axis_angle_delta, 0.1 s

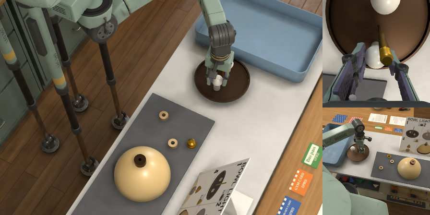R 661 65 897, 0 1 -100, 99 14 0, 37. Camera 1048 -917 2452, -28 44 -86, 87 49 -4

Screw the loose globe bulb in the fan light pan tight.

position: 0.0 0.0 0.0; rotation: -0.02 0.00 -1.00 11.5; gripper: 2.9
